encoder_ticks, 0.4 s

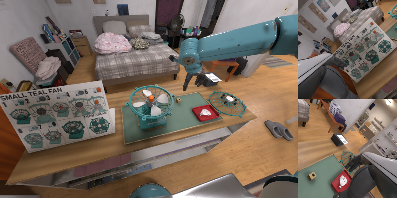R joints 132 44 -129 107 81 -94 133, 504 -340 221, 0 0 -100, 23 -97 0, 73, tips 15 3 124, 24 91 126, 6 90 125. L joints -5 63 68 138 89 -111 24, 300 427 317, 0 0 -100, -100 0 0, 96, tips 15 12 123, 21 -106 124, 4 -106 125. Torso joints 273. Base. Head -14 46. Camera 159 -20 550, 68 -17 -72, -25 -97 0
3548,2545,577,3266,2967,974,3558,73,15,3,124,24,91,126,6,90,125,1989,2770,2826,3614,3063,780,2324,96,15,12,123,21,-106,124,4,-106,125,273,0,0,2048,1885,2569

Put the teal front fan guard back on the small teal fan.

3459,2837,650,3278,2717,1083,3210,72,15,3,124,24,90,125,6,90,125,1991,2774,2827,3613,3065,779,2326,96,15,12,123,21,-106,124,4,-106,125,272,0,0,2048,1885,2569
